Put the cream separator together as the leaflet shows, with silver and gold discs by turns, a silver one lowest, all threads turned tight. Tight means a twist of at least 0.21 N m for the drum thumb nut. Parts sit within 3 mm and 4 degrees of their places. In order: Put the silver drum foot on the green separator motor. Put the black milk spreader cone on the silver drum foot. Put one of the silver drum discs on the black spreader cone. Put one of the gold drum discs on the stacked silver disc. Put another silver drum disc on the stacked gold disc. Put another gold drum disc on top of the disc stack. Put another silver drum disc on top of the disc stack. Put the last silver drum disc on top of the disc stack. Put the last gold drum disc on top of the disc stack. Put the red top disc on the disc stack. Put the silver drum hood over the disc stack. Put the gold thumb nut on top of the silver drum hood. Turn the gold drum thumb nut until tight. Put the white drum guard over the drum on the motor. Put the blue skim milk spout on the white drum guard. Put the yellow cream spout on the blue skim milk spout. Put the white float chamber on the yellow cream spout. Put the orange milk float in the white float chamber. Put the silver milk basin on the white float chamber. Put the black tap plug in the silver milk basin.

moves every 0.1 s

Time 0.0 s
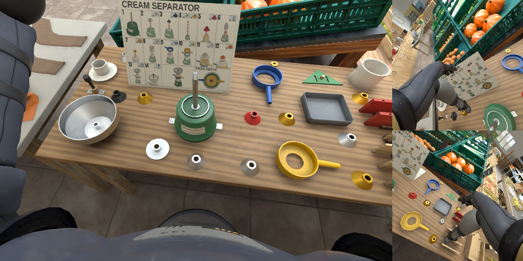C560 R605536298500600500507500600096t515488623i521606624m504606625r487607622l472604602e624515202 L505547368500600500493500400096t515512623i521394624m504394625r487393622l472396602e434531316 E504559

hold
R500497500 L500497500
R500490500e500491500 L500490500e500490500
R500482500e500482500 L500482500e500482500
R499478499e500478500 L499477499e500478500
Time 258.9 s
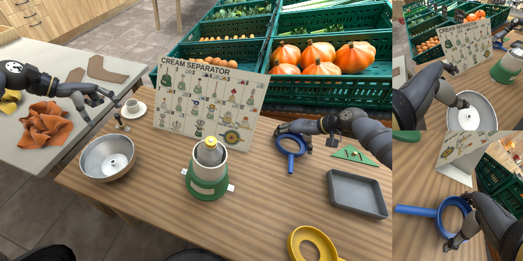C551 R594655353500600500421500562096t516474615i521613620m504610624r487607622l472602603e619589265 L426608348548581468443501418084t515503624i524403625m506404625r490460566l479460559e368561269 E509550

Rt500519507i500492503m500498499
Rt500523508i499489504m500495500
Rt500517505i499488504m500491501r500494501
Rt498514504i499486505r501492502
Rt498513503r501493502
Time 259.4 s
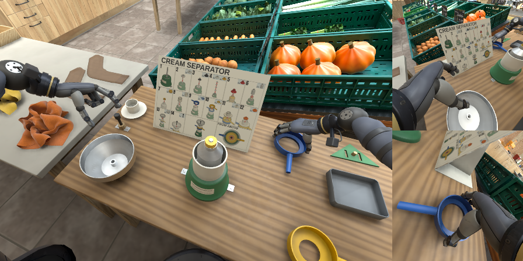C551 R594655353500600500421500562096t517482620i521613620m504612623r487607621l472604602e619589265 L426608348548581468443501418084t515503624i524403625m506404625r490460566l479460559e368561269 E509550

Rm501490502
R500502499
hold
Rt497513503
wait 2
R500496500t496512503i500486505r501493502
R499489499
R496475497500503500500
R491464493500505500500e515481488
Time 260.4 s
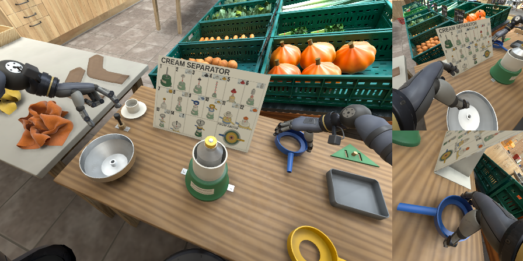C551 R593650353500600499422501563096t516481620i522613620m504611623r487607622l472604602e621586263 L426608348548581467443501418084t515503624i524403625m506404625r490460566l479460559e368561269 E509550

R486458490501507501500e517478485
R481458487500509501500
R478461487500510500500t496512502
R476463488500509500500
R475465488500509501500
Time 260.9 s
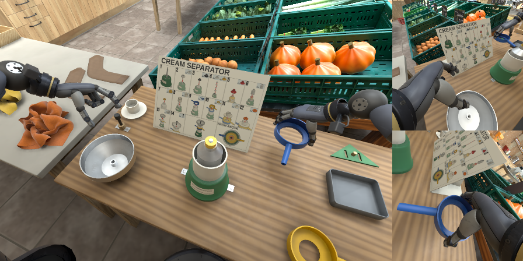C551 R583629347500600500433500574096t516482620i522613620m504612623r487607622l472604602e629577256 L426608348548581467443501418084t515503624i524403625m506404625r490460566l479460559e368561269 E509550

R474466489499510501500
R472466490499511500500
R470466492500511500500t496510502i499485504m501489501r501492502
R467465495500511501500
R465465497500511501500
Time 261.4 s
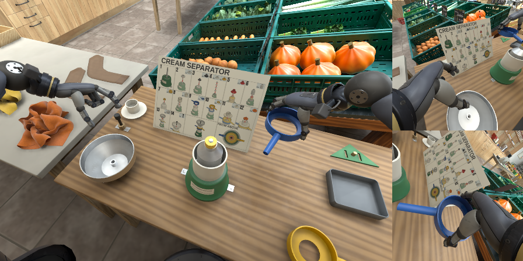C551 R568610342500600500449500586096t516482620i522612620m504611623r487607622l472604602e629571258 L426608348548581467443501418084t515503624i524403625m506404625r490460566l479460559e368561270 E509550

R462465500500511500500e488487527
R461465502499512500500
R460465504499511500500
R460467506500510500500
R462470507500509500500
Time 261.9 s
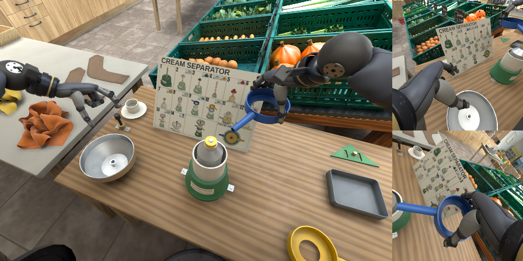C551 R547592343500600500467500594096t516482620i522612620m504611623r487607622l472604602e619564275 L426608348548581467443501418084t515503624i524403625m506404625r490460566l479460559e368561269 E509550

R467474507500507500500
R477483505500504500500
R487491503
R496497501500501501500
R500499501
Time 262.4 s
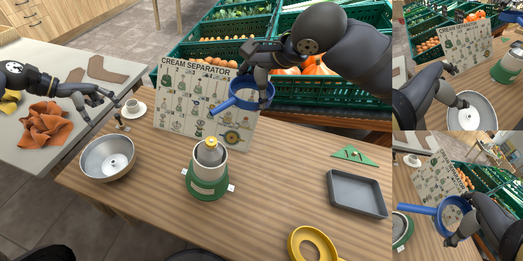C551 R536584345500600500475500597096t516482620i522612620m504611623r487607622l472604602e610560285 L426608348549581468443501418084t515503624i524403625m506404625r490460566l479460559e368561269 E509550

hold
hold
B500500498
Rt496510502i498487504m502489502r501491502 B500500489
B499500472
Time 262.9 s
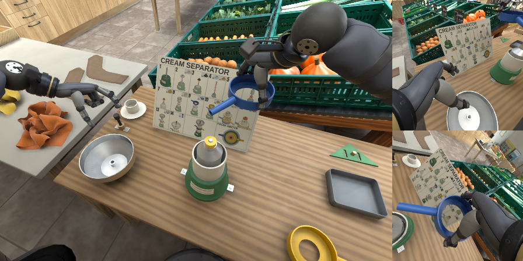C551 R536584346500600500475500597096t516482620i521612620m504611623r487607622l472604602e611560285 L426608348549581468443501417084t515503624i524403625m506404625r490460566l479460559e368561269 E509550

R502500499 L502499500 B498500454
L504499500 B497500445
R503499499 L503499500 B498500446
B498500457
B499500474
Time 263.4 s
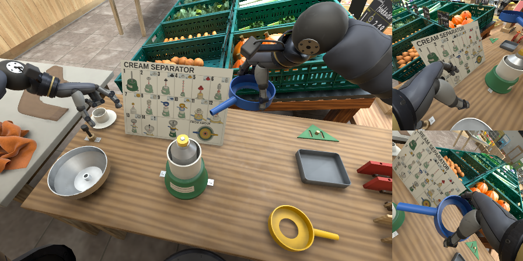C551 R536584345499600500475500597096t516482620i521611620m504611623r487607622l472604602e610560285 L427608348548581467443501418084t515503624i524403625m506404625r490460566l479460559e367561270 E509550

R497500500 B496500489
R497500500 L497500499 B485500489
B469500479
L501497495 B458501468
B456501465
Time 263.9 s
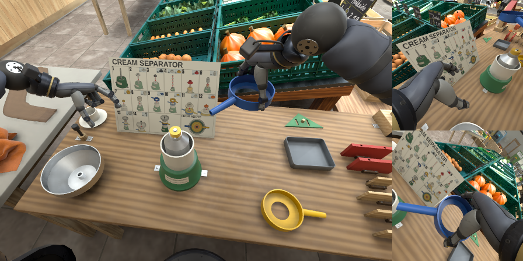C551 R536584345500600499475501597096t516482620i521611620m504611623r487607622l472604602e611560284 L427609348549581467443500418084t515503624i524403625m506404625r490460566l479460559e368561268 E509550

B463501471
B478500484
L497505506
hold
hold
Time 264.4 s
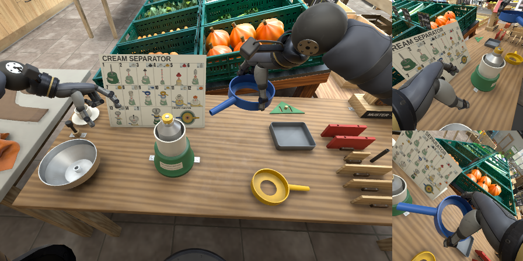C551 R536584345500600500475500597096t516482620i521611620m504611623r487607622l472604602e611560284 L426609348549581467444501417084t515503624i524403625m506404625r490460566l479460559e368561269 E509550

hold
hold
Rt497511503r501492502
hold
hold
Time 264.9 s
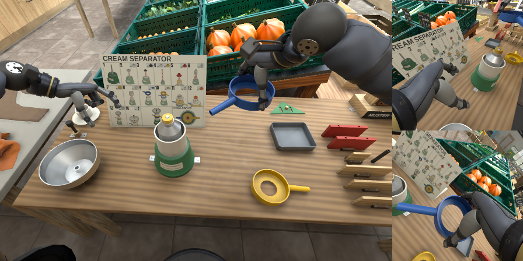C551 R536584346500600500475500597096t516481620i521611620m505611623r487606622l472604602e610560285 L426608348549581468443501418084t515503624i524403625m506404625r490460566l479460559e368561269 E509550

hold
hold
R496496498500501500500
R489494497500503500500
R478491496500506500500
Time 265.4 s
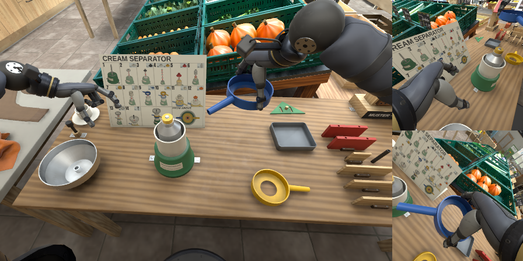C551 R534582345499600500477500597096t516481620i521611620m504611623r487606622l472604602e609559286 L426608348548581468443501418084t515503624i524403625m506404625r490460566l479460559e368561269 E509550

R467489494500509500500
R458489492500512500500
R452492492500515499500
R450497493500516499500
R449501493500517500500e446481521
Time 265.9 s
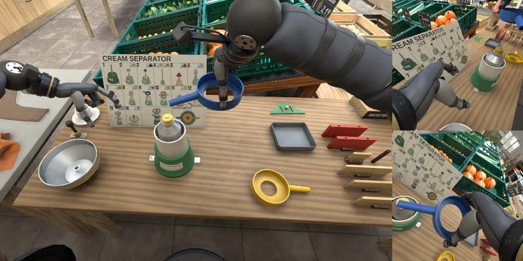C551 R512578341500600500500500600096t515482620i521610621m505610623r488604623l472604602e588554299 L426608348548581468443501418084t515503624i524403625m506404625r490460566l479460559e368561269 E509550

R450505493500517500500e449468514
R451507494500517500500e447461508
R451510494500516500500e443466504
R453513495500515500500e443470499
R462517496500512500500e452481497
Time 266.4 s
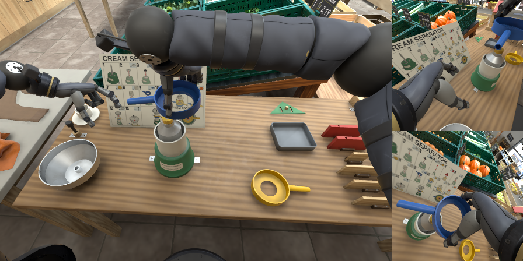C551 R485583338501600499530500595096t515481620i521610621m505610624r488604623l472604602e558536303 L426608348548581468443501418084t515503624i524403625m506404625r490460566l479460559e368561269 E509550

R474518498500509501500t498511502i499488504m500491502r500495501e466496498
R487514499500505501500
R497509499
R501504500
hold
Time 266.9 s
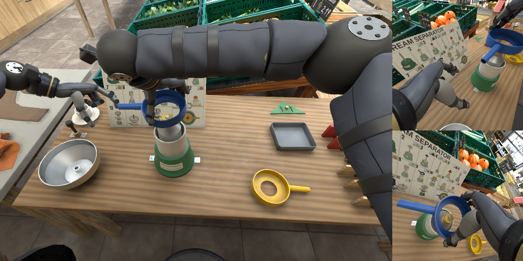C551 R478590337500600499539501592096t516482620i521611621m504610624r487604623l472604602e548536302 L426608348548581467443501418084t515503624i524403625m506404625r490460566l479460559e368561269 E509550

R500500500
hold
hold
hold
hold
R501501500499498501500
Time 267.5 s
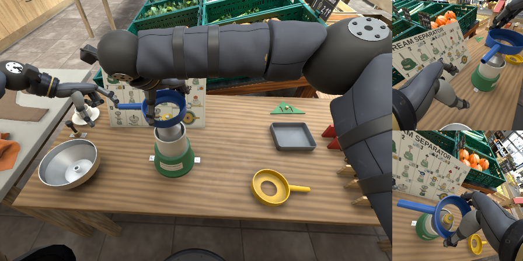C551 R478590337500600499538501592096t516482620i521611621m504610624r487604623l472604602e548536303 L426608348548581468443501418084t515503624i524403625m506404625r490460566l479460559e368561269 E509550

R502503500497496503500
R504505500496495503500
R504511500496496502500
R502518500498497501500
R500522500
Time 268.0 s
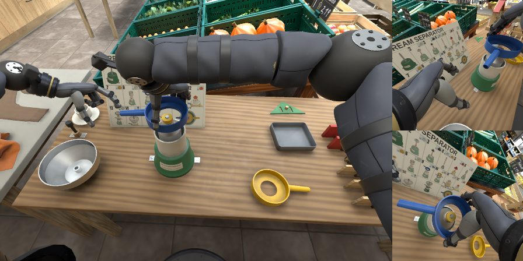C551 R479596337497600494531507595096t516482620i521611621m504610624r487604623l472604602e553540304 L426608348548581468443501418084t515503624i524403625m506404625r490460566l479460559e368561269 E509550

R499522500e501518503
R500522500e502522503
R501522500e502520502
R501520500e501515501
R500517499e501516501
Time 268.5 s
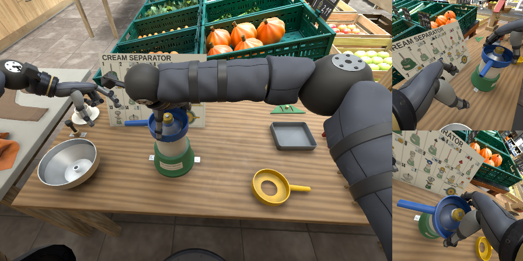C551 R479607338497600494531507595096t516482620i521611621m504610624r487604623l472604602e553549305 L426608348548581467443501418084t515503624i524403625m506404625r490460566l479460559e368561269 E509550

R499512499e501517501
R500507500e500515501
hold
Rt496511502i500487504r501496501
hold
